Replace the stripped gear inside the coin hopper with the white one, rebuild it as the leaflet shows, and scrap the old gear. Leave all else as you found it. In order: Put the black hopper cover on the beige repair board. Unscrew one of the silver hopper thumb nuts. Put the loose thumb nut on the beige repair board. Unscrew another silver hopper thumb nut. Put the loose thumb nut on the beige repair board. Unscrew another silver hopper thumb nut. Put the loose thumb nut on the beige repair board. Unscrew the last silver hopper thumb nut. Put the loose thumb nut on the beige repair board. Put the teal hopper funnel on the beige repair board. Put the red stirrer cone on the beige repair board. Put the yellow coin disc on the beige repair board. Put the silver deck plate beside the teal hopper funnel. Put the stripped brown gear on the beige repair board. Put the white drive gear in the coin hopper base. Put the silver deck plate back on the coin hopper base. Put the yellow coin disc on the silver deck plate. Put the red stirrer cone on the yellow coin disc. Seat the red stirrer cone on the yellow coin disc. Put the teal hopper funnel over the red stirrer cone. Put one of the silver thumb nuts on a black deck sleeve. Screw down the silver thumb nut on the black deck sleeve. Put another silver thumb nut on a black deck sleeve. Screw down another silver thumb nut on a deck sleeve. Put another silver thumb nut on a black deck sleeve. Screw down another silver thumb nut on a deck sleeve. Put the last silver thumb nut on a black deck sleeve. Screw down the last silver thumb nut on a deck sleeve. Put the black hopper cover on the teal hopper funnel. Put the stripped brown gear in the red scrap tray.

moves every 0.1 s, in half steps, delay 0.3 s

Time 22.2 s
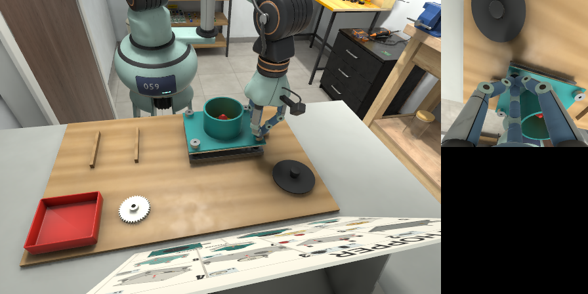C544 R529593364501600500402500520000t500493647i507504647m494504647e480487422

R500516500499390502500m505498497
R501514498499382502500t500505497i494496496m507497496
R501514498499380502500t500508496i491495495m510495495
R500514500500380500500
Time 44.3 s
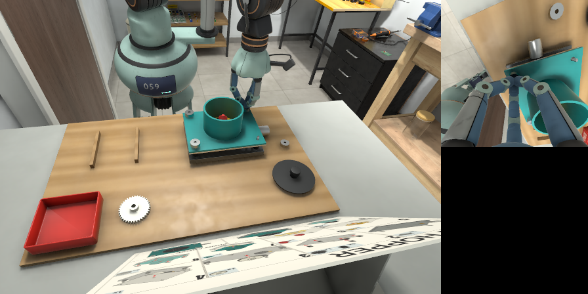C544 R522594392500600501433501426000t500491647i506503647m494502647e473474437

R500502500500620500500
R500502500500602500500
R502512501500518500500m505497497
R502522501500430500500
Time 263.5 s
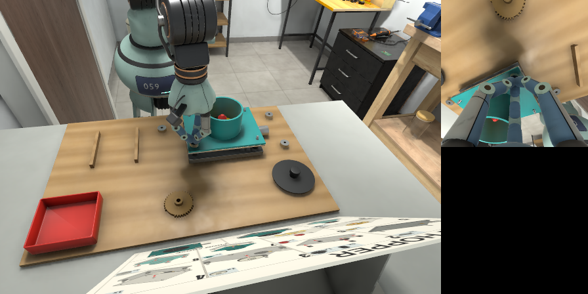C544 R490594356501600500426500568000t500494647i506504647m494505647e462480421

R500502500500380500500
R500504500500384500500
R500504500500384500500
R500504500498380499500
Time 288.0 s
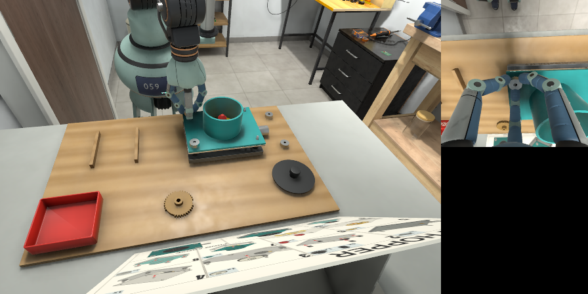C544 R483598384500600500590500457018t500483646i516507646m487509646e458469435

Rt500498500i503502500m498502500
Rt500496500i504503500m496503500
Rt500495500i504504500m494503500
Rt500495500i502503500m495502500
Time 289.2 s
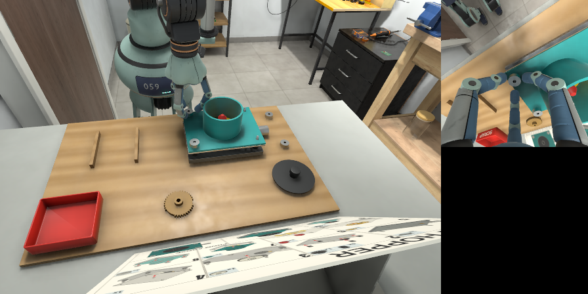C544 R484594384500600500570500429028t500478646i519511646m481511646e456468438

R501492503499392502500t500504500i496498500m503498500
R502500501500388500500t500504500i496498500m503498500
R500502500500388500500t500504500i496498500m503498500
R500502500499388502500t500504500i496498500m504498500
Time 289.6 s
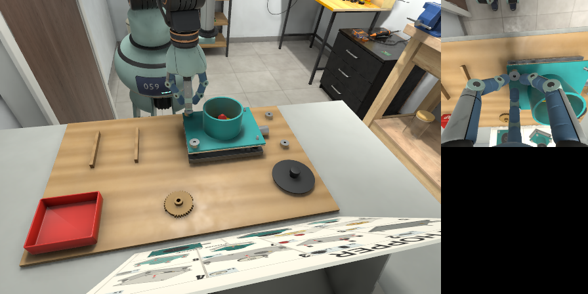C544 R484590384500600500599500484019t500483646i515509646m485509646e456466440

R500502500497386501500t500504500i496497500
R500502500498388499500t500504500i496497500m504498500
R500506500500390500500t500504500i496497500m504498500
R500512500499390502500t500504500i496498500m504498500
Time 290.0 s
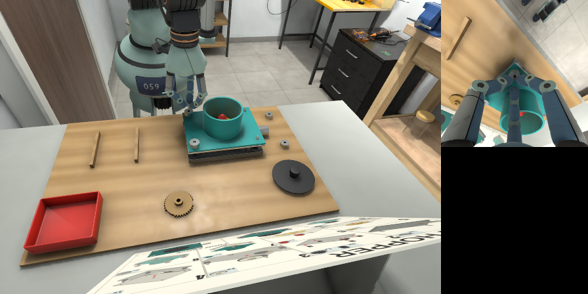C544 R484590384500600500584500555010t500488646i511507646m488507646e456467440

R500514500499390502500t500505500i496498500m504498500
R500514500499404502500i496498500m504498500
R500518500500486500500t500502500i498499499m503498500
R500524500501572498500t500505497i493496496m506496497
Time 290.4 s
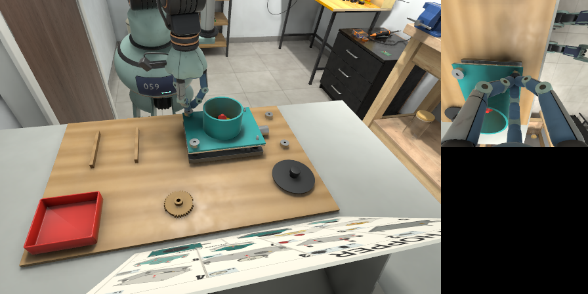C544 R484592384500600500515500599001t500492647i507504647m492505647e456467439

R500520500501612498500i493496496
R500520500500618500500t500508496i489494495m509494495
R502520501502620501500t500509496i489494494m509494494
R502518501503622499500
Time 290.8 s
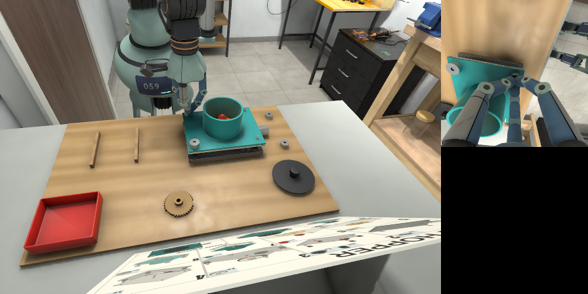C544 R484594384501600500533500594000t500493647i506504647m493504647e457468437

R501518498501622498500
R503518499501622498500m509495495
R503518499501620498500
R503518499503620499500
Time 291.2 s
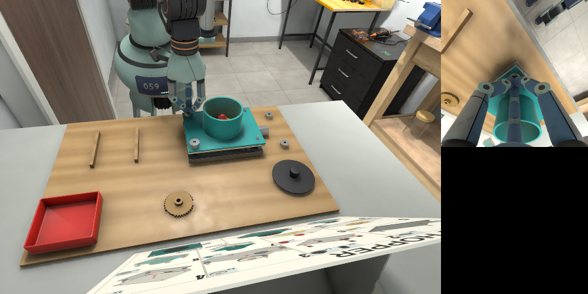C544 R484594384500600500594500534000t500494647i506504647m494504646e457468437

R503518499501622498500
R503518499501622498500
R503518499501622498500
R503518499501620498500
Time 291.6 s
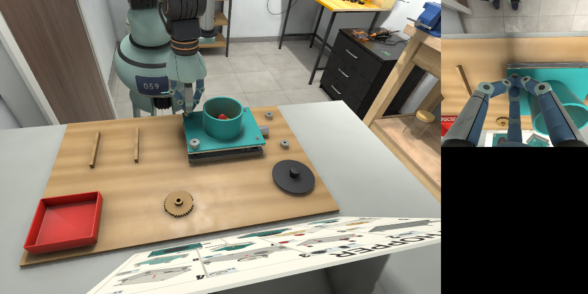C544 R484594384500600500586500449000t500494647i506504647m494504647e457468437

R503518499501620498500
R503518499501622498500
R503518497501620498500
R503518497501622498500
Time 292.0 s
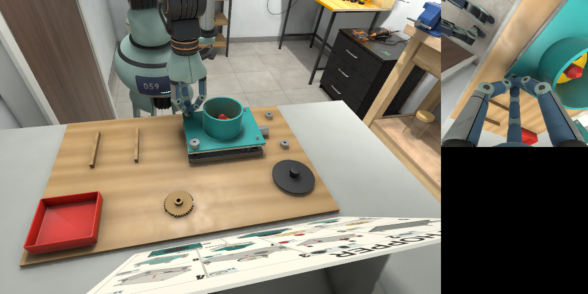C544 R484594384500600500524500403000t500494647i506504647m494504647e457468437

R501518498501620498500
R501518498500620500500
R501518498500622500500
R501518498501620498500
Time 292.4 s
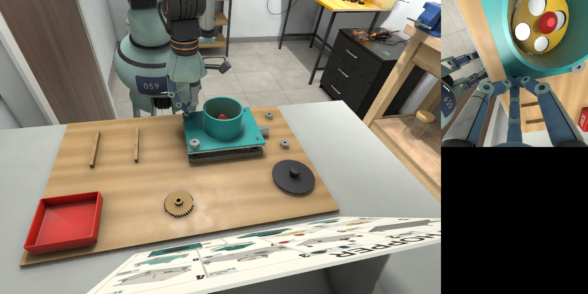C544 R484594384501600500431501428000t500494647i506504647m494504646e457468437

R501518498501618498500
R501518498502622501500
R501518498502622501500
R501516498500604500500
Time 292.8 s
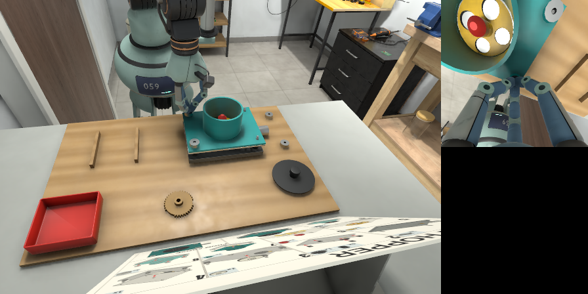C544 R484594384501600500400501508000t500494647i506504647m494504646e457468437

R500496500500524500500
R500478500500432500500
R500478500500390500500
R499492502499382502500
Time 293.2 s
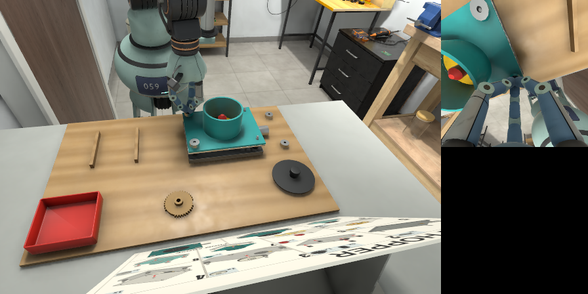C544 R484594384500600500422500562000t500494647i506504647m494504647e457468438

R500502500499384502500
R501504498500384500500
R501504498500382500500
R500504500499380502500
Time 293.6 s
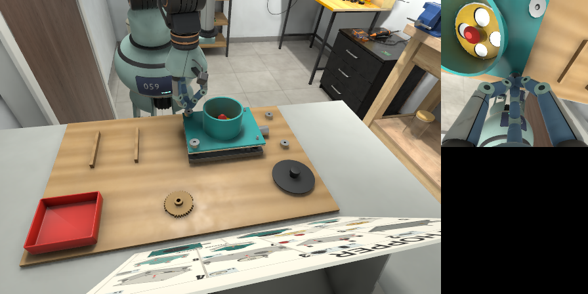C544 R484592384500600500402500481000t500494647i506504647m494504647e456467439

R500504500499384502500t500504498i494496497m505497497
R500504500500384500500
R500504500500382500500
R500504500500382500500
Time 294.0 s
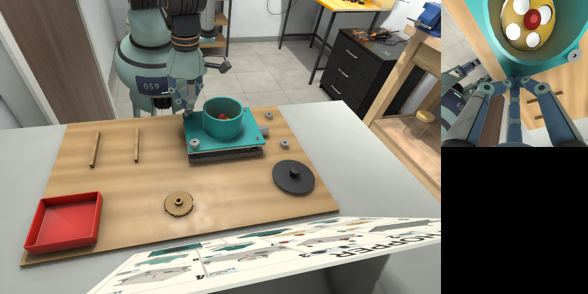C544 R484592384500600500453500412000t500494647i506504647m494504647e456467439

R500506500499380502500
R500504500499384502500
R499502502500380500500t500504498i494497497
R500502500500382500500
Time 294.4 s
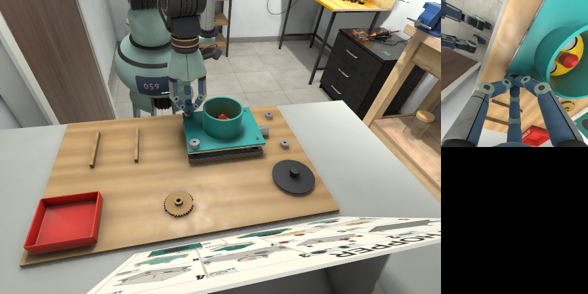C544 R484593384500600500538500408000t500493647i506504647m493504647e457468438

R500502500499384502500
R500500500497380501500
R500500500499380502500
R500500500499382502500
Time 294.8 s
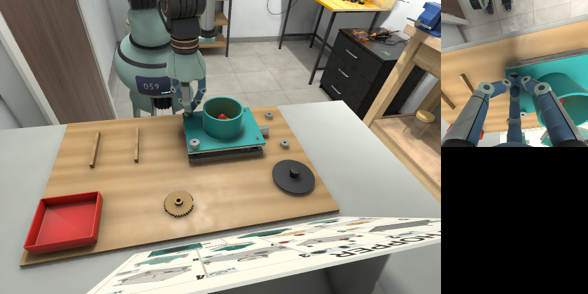C544 R484594384500600500596500471000t500493647i506504647m493504647e457468438

R500500500500382500500
R500500500500382500500
R500500500499384502500t500503498
R500500500497384501500
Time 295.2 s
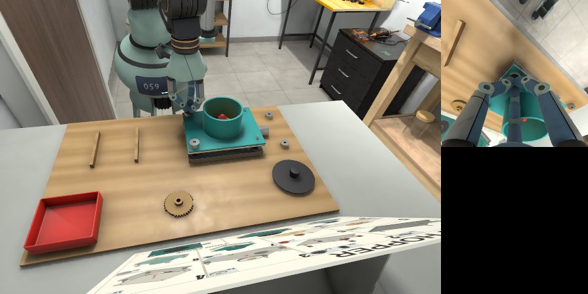C544 R484594384500600500581499558000t500493647i506504647m493504647e457468438

R500500500498380499500
R499500502499390502500m505497498
R500500500499432502500t500504498
R500500500500476500500m505497497
